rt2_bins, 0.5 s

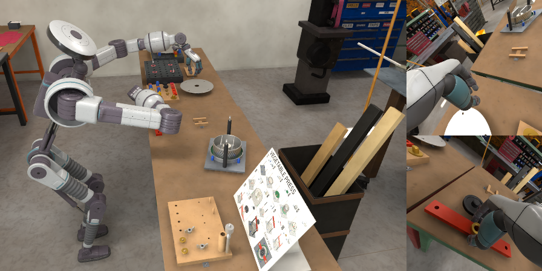R 538 124 1, -1 0 -100, 100 -8 -1, 35, tips 22 30 153, 30 85 155, 6 86 154. L 883 415 193, 0 1 -100, -71 71 0, 16, tips 21 -40 153, 30 -76 155, 6 -76 155. Base. Camera 208 -1744 1107, 28 79 -54, 95 -32 3

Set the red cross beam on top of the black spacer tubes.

0 128 128 135 128 128 128 220 130 149 120 127 114 123 129 120 125 128 128 128 128 128 128 221 128 128 128 128 128 128 128 128 128 128 128 128
